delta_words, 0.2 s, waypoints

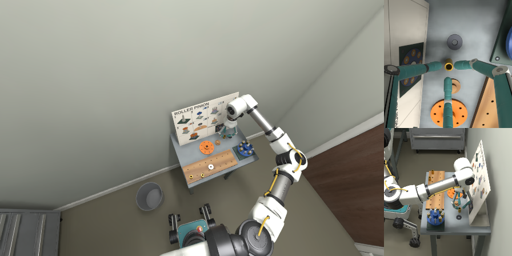R 224 873 474, 0 100 0, 0 0 -100, 26, tips 0 -19 199, 17 9 200, -17 9 199. Base. Camera 1725, 0 86 52, 100 0 0

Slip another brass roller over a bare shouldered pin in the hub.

R right 1 down 19 near 1t500500500i500500500m500500500 B500500500
